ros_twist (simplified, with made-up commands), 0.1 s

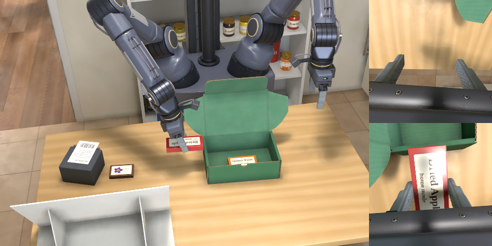R 411 -176 121, 3 27 -96, 99 -11 0, 55. L 439 264 260, 0 0 -100, -99 10 0, 88. Base. Camera 1670 -325 1218, -78 10 -62, 16 99 -5

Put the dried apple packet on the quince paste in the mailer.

right_twist: {linear: {x: 0.035, y: 0.255, z: 0.018}, angular: {x: 0.00, y: 0.00, z: 0.00}}
right_gripper: {position: 0.043}
left_twist: {linear: {x: 0.000, y: 0.000, z: 0.000}, angular: {x: 0.00, y: 0.00, z: 0.00}}
left_gripper: {position: 0.088}
cmd_vel: {linear: {x: 0.000, y: 0.000}, angular: {z: 0.00}}
